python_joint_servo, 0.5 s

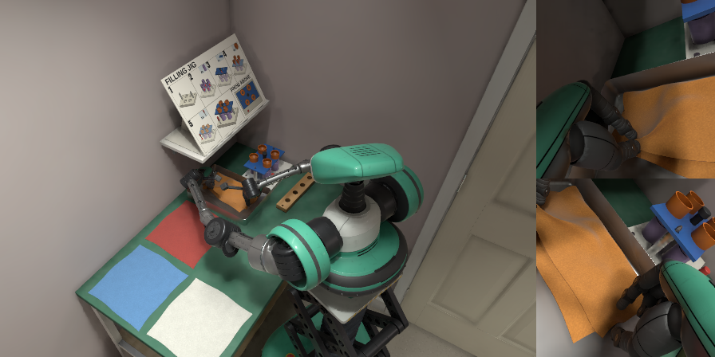R joints 82 7 -94 81 40 -98 118, 536 27 37, 6 2 -100, 74 -67 3, 10, tips 13 29 123, 19 64 127, 6 43 74, -10 40 66, -22 39 59. L joints 70 17 -50 40 85 -51 -40, 705 102 42, 4 -23 -97, -73 66 -19, 0, tips 16 -38 125, 18 -53 126, 6 -45 63, -11 -43 56, -22 -42 51. Torso joints 241. Base. Camera -395 659 1273, 56 -44 -70, -61 -79 1
right.servo_j([1.432, 0.114, -1.636, 1.408, 0.706, -1.715, 2.068])
right.gripper.move(0.010)
right.move_thumb(0.013, 0.029, 0.123)
right.move_index(0.019, 0.064, 0.127)
right.move_middle(0.006, 0.043, 0.074)
right.move_ring(-0.010, 0.040, 0.066)
right.move_little(-0.022, 0.039, 0.059)
left.servo_j([1.217, 0.296, -0.875, 0.693, 1.492, -0.893, -0.691])
left.gripper.move(0.000)
left.move_thumb(0.016, -0.038, 0.125)
left.move_index(0.018, -0.053, 0.126)
left.move_middle(0.006, -0.045, 0.063)
left.move_ring(-0.011, -0.043, 0.056)
left.move_little(-0.022, -0.042, 0.051)
torso.move(0.241)
base.move(0.000, 0.000, 0.000)

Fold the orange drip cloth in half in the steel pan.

right.servo_j([1.429, 0.105, -1.634, 1.391, 0.709, -1.714, 2.063])
right.gripper.move(0.013)
right.move_thumb(0.014, 0.026, 0.124)
right.move_index(0.015, 0.066, 0.125)
right.move_ring(-0.010, 0.040, 0.065)
right.move_little(-0.021, 0.040, 0.059)
left.servo_j([1.219, 0.295, -0.874, 0.690, 1.492, -0.894, -0.693])
left.move_thumb(0.016, -0.055, 0.119)
left.move_index(0.019, -0.035, 0.119)
left.move_ring(-0.010, -0.043, 0.056)
left.move_little(-0.021, -0.041, 0.051)
